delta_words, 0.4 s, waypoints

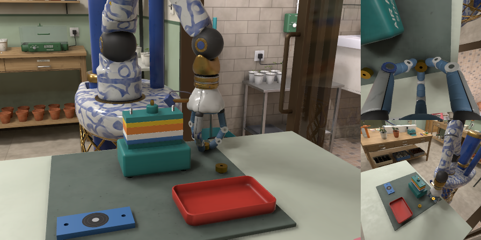R 64 340 867, 0 100 1, 44 -1 90, 21, tips 0 -18 146, 17 9 146, -15 9 146. Base. Camera 365, 0 30 95, 100 -1 0

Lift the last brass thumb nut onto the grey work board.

R down 2 near 1 tipaway 0 open 3t500499500i501500500m499501500 B500500500
